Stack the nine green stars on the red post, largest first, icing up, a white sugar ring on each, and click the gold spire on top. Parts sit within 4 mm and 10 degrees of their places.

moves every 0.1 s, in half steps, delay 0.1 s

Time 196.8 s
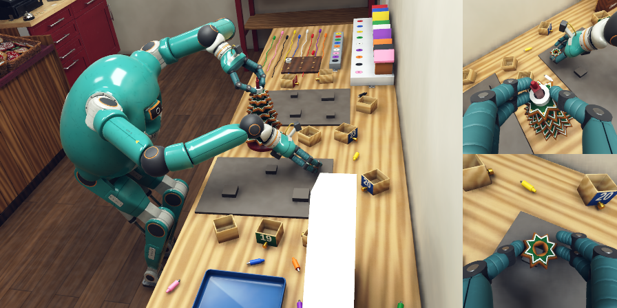C534 R531706528573568503519484403043t500470645i512530646m488530647e416679515 L496660579561564453427522435024t500522646i512482646m488480647e470642678

Rt500502500i500497500m500496500 L500498502t500507500i500492501m500492500
Rt500503499i500498499m500496499 L500494502m500494500
Rt500509498i500494499m500491498 L496488502i500495500
Rt500517495i500488497m500485496 L486482510i500497500
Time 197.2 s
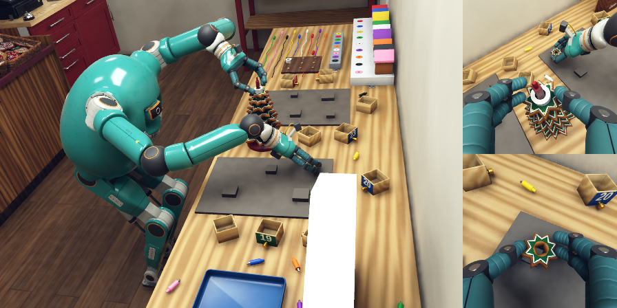C534 R531706528573568503519484403036t500473645i512525646m488527647e416679515 L496659580561564453427522435038t500529646i512474647m488473647e470642678

Rt500517495i500488497m500484496 L475476521
Rt500516495i500491498m500482495 L467474533e497478530
Rt500512497i500497500m500483496 L463476545
R500498500t500507498i500502501m500486496 L470478561
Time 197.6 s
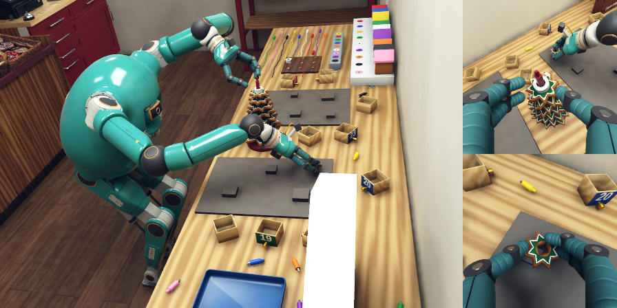C534 R531706528573568503519484403026t500478644i512513643m488529647e416679515 L490654585561564453427522435040t500529646i512473647m488472647e469639682

R500494500t500504499i500506502m500488497 L482482571
R500484502t500502500i500507502m500490498 L494482574
R500480502t500501500i500506502m500492499 L498484572
R500478500t500501500i500505501m500493499 L500488554
